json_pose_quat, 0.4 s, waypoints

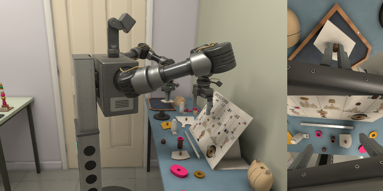R 441 -275 235, 0 0 -100, 0 -100 0, 110. L 568 334 81, 0 0 -100, -96 -27 0, 13. Base. Camera -211 -1133 627, 34 89 -30, 93 -36 2
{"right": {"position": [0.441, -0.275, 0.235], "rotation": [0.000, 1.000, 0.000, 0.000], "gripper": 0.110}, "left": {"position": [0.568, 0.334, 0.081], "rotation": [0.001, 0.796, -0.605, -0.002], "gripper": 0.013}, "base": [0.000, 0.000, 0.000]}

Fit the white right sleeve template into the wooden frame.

{"right": {"position": [0.442, -0.275, 0.236]}, "left": {"position": [0.577, 0.345, 0.044], "rotation": [0.000, 0.733, -0.680, -0.002], "gripper": 0.000}}
